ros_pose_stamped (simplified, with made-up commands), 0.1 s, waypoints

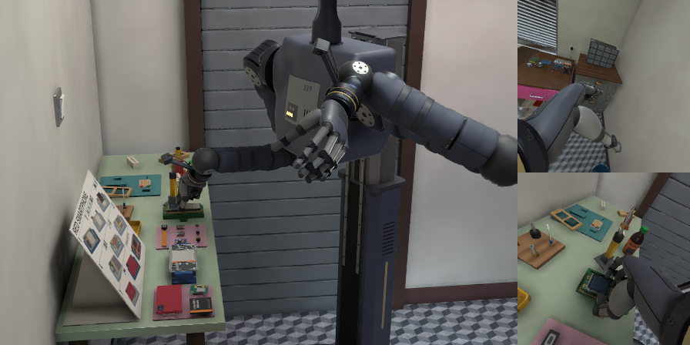R 257 -413 27, 27 -14 -95, -42 -91 2, 22, tips 17 22 106, 17 72 108, 7 44 68, -10 42 60, -22 40 55. L 445 410 465, 81 -19 -56, -25 -97 -2, 96, tips 15 12 123, 21 -106 124, 4 -106 125, -13 -107 122, -28 -104 102. Base. Camera 1118 1365 872, -51 -79 -35, -84 54 0
right_pose: {position: {x: 0.2571, y: -0.4129, z: 0.0267}, orientation: {x: 0.965, y: -0.210, z: 0.151, w: 0.042}}
right_gripper: {position: 0.0216}
right_thumb: {thumb_x: 0.0167, thumb_y: 0.0215, thumb_z: 0.1064}
right_index: {index_x: 0.0170, index_y: 0.0718, index_z: 0.1076}
right_middle: {middle_x: 0.0066, middle_y: 0.0444, middle_z: 0.0676}
right_ring: {ring_x: -0.0096, ring_y: 0.0416, ring_z: 0.0602}
right_little: {little_x: -0.0217, little_y: 0.0402, little_z: 0.0548}
left_pose: {position: {x: 0.4445, y: 0.4096, z: 0.4648}, orientation: {x: 0.874, y: -0.115, z: 0.469, w: 0.049}}
left_gripper: {position: 0.0960}
left_thumb: {thumb_x: 0.0150, thumb_y: 0.0120, thumb_z: 0.1231}
left_index: {index_x: 0.0211, index_y: -0.1056, index_z: 0.1242}
left_middle: {middle_x: 0.0040, middle_y: -0.1062, middle_z: 0.1253}
left_ring: {ring_x: -0.0126, ring_y: -0.1069, ring_z: 0.1215}
left_little: {little_x: -0.0282, little_y: -0.1044, little_z: 0.1022}
base: {forward: 0.0000, left: 0.0000, turn_left: 0.000}

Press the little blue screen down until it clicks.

right_pose: {position: {x: 0.2566, y: -0.4136, z: 0.0287}, orientation: {x: 0.966, y: -0.204, z: 0.156, w: 0.044}}
right_thumb: {thumb_x: 0.0167, thumb_y: 0.0210, thumb_z: 0.1065}
right_index: {index_x: 0.0170, index_y: 0.0723, index_z: 0.1077}
right_middle: {middle_x: 0.0066, middle_y: 0.0434, middle_z: 0.0706}
right_ring: {ring_x: -0.0096, ring_y: 0.0416, ring_z: 0.0622}
right_little: {little_x: -0.0217, little_y: 0.0402, little_z: 0.0567}
left_pose: {position: {x: 0.4449, y: 0.4087, z: 0.4651}, orientation: {x: 0.874, y: -0.115, z: 0.469, w: 0.049}}
base: {forward: 0.0009, left: 0.0000, turn_left: 0.001}
